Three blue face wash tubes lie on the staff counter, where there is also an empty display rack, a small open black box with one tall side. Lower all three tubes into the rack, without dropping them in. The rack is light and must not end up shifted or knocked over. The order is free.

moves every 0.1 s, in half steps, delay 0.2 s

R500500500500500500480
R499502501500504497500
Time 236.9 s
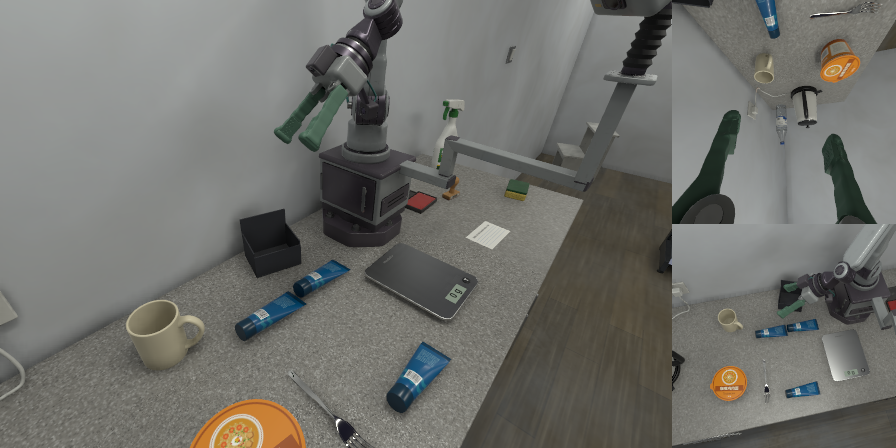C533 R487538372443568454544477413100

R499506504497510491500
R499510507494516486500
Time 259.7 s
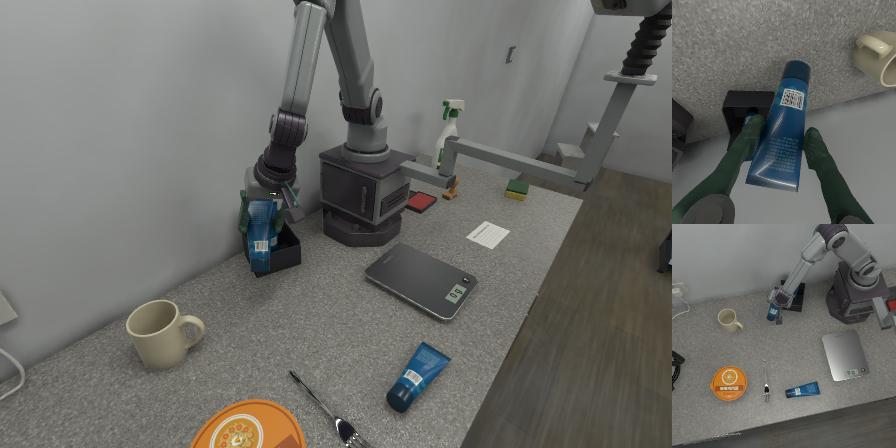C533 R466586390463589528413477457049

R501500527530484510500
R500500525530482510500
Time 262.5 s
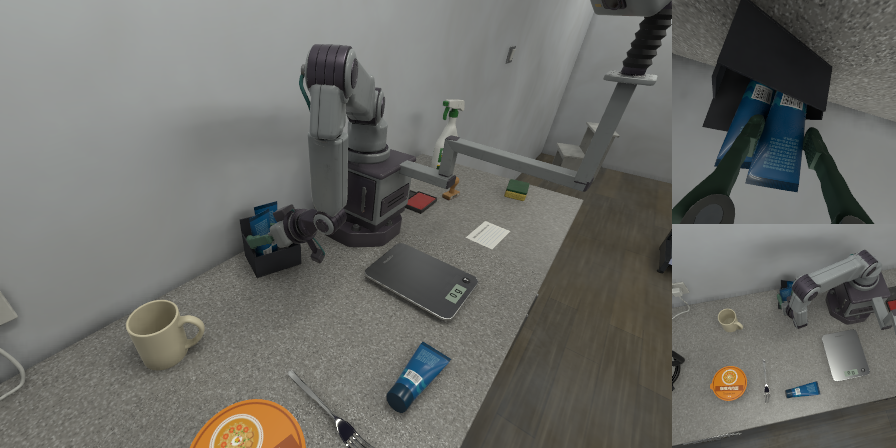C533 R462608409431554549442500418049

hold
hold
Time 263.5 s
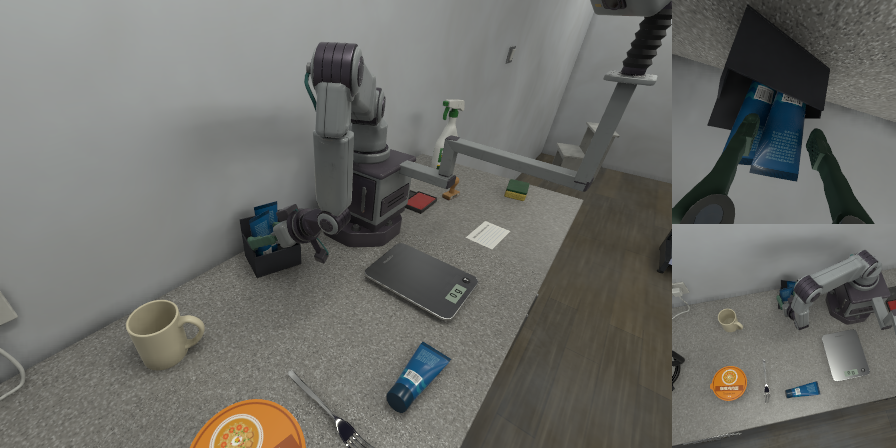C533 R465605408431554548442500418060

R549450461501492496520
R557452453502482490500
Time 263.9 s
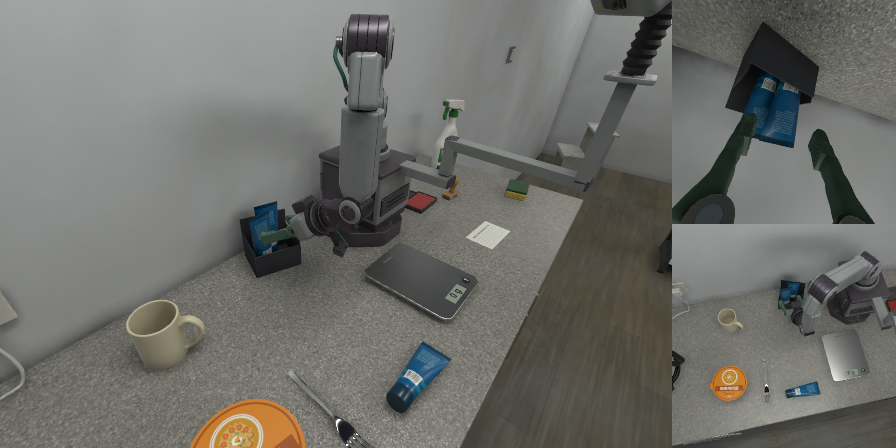C533 R476596400429556544449502414080

R560480447502468484500
R560486447503468483500
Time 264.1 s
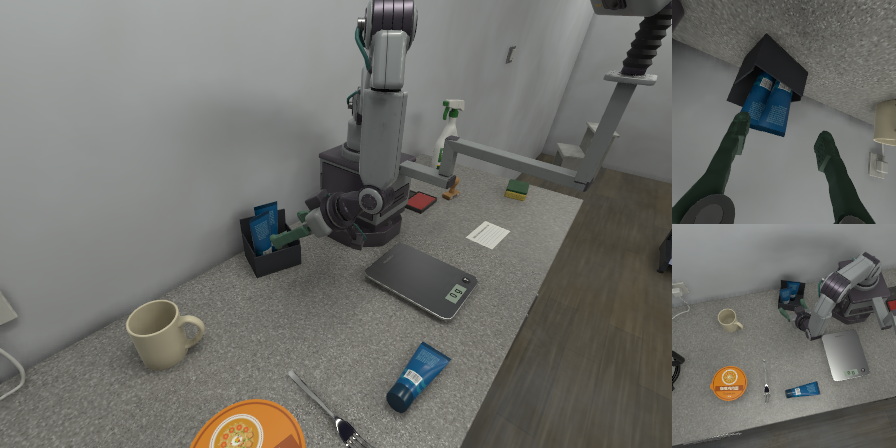C533 R483592393428559536460506409080

R561490446502468484500
R563494447502468484500
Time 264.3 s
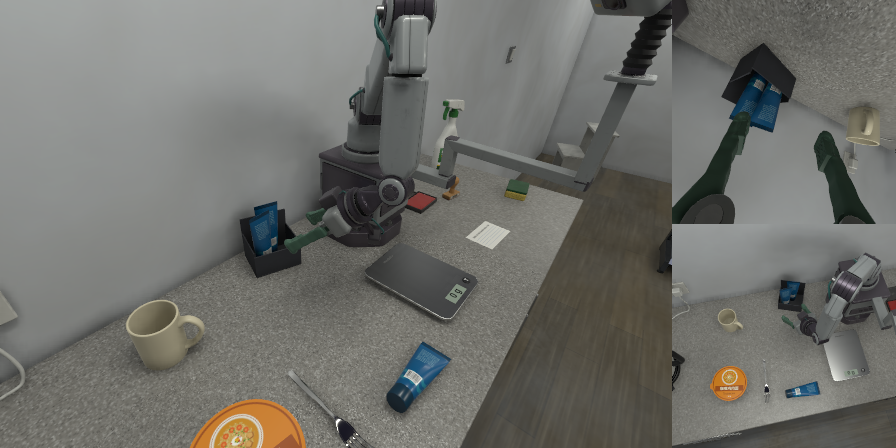C533 R489590388428563528471509405080

R563496450502468484500
R561500451502466484500
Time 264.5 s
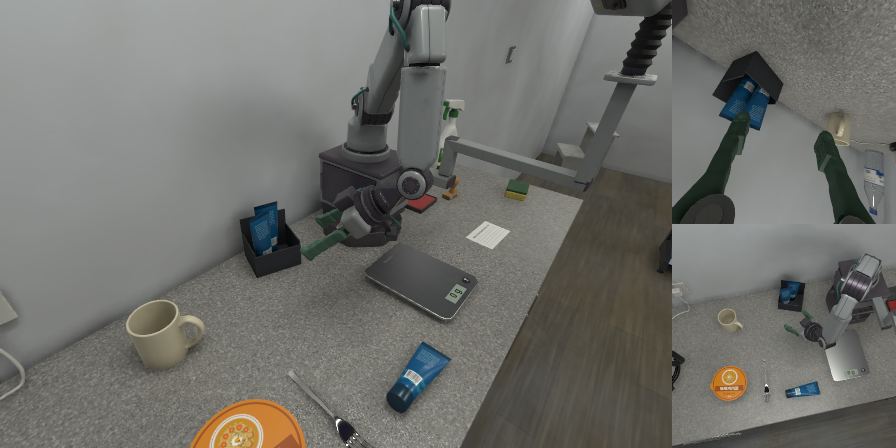C533 R498590381429568517487511401080

R561502451502466484500
R561502451500468486500
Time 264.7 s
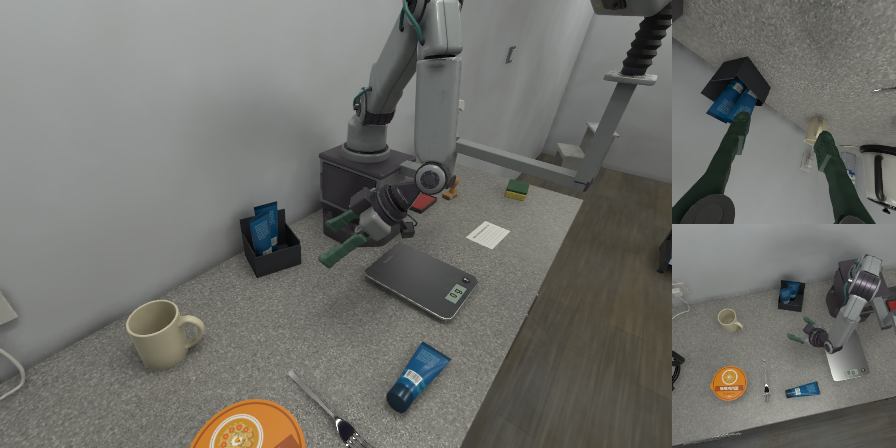C533 R505590375431572509501513401080

R560504453500468486500
R560508453502468484500
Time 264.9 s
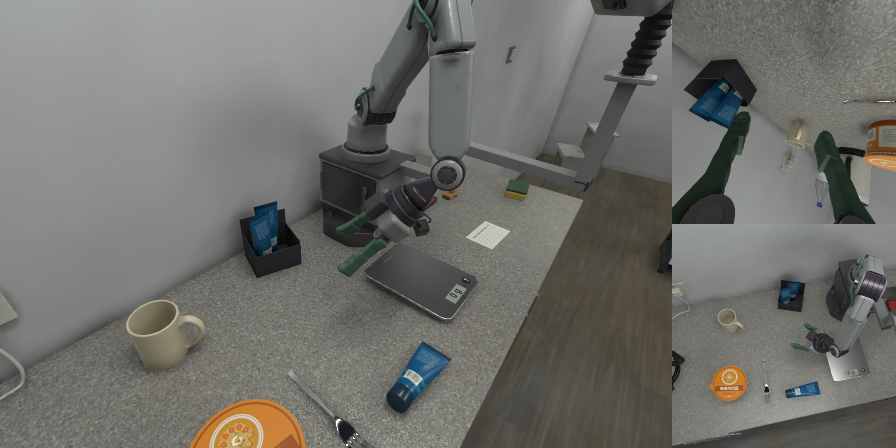C533 R510590371433575503510513401080

R561510454502468484500
R560512455500466486500
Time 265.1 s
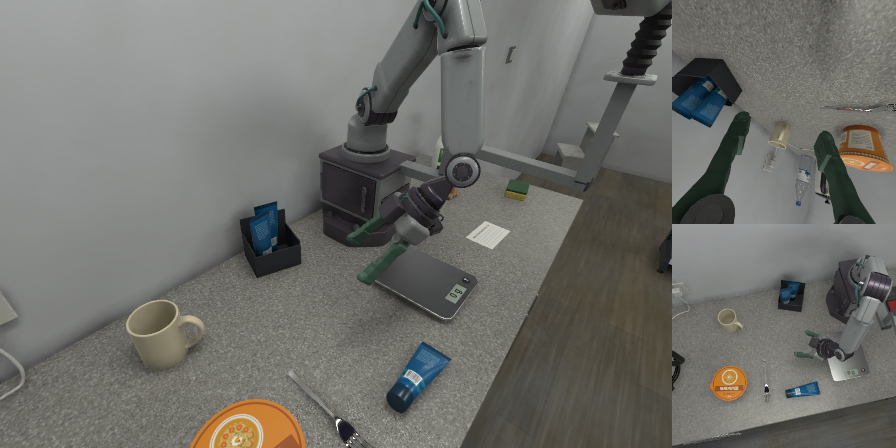C533 R517590366438578495523512403080

R560512455499466484500
R557516455499466484500
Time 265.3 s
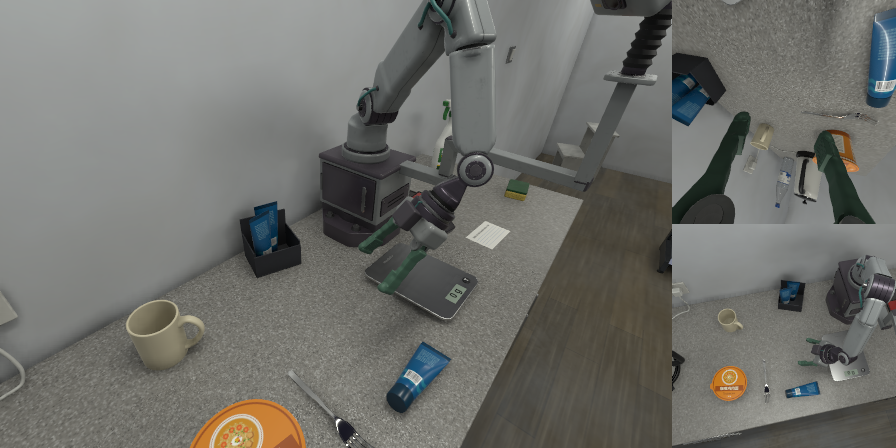C533 R524592361443581488536511407080

R556520457500466486500
R551524458500468486500
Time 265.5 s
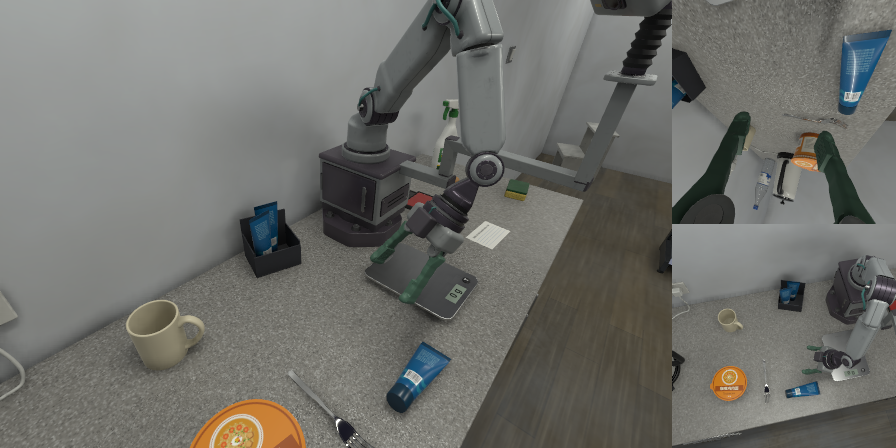C533 R530593356450584481548509413080

R550528460500468486500
R543530464500470486500
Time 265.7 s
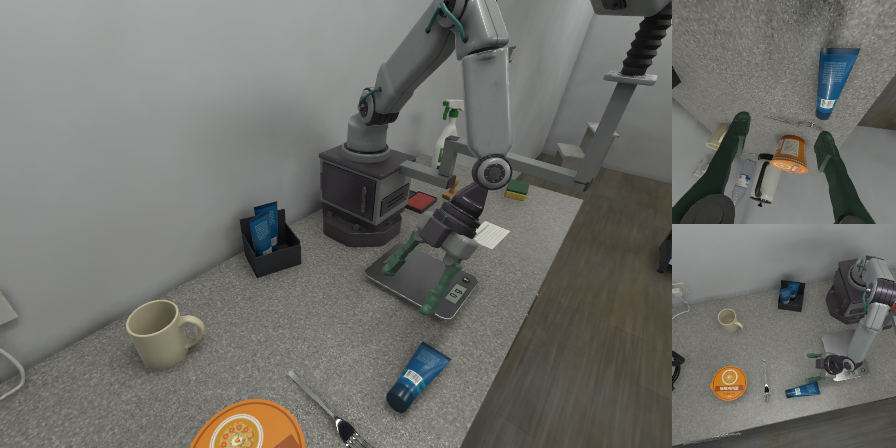C533 R537597351459587475561506421080

R534532469500472489500
R524536473499478490500
